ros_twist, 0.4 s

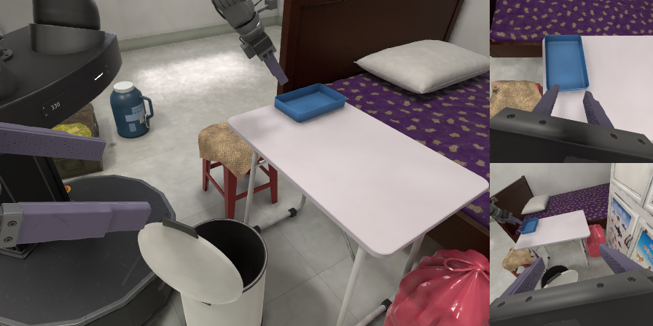R 470 -328 866, 56 67 -50, 77 -64 0, 110. L 534 359 692, 46 29 -84, 50 -86 -3, 50. Camera 656 -536 1082, -18 76 -62, 97 24 1

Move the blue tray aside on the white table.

right_twist: {linear: {x: 0.000, y: 0.001, z: 0.000}, angular: {x: 0.00, y: 0.00, z: 0.00}}
right_gripper: {position: 0.110}
left_twist: {linear: {x: 0.042, y: 0.215, z: -0.030}, angular: {x: 0.01, y: -0.10, z: 0.63}}
left_gripper: {position: 0.050}
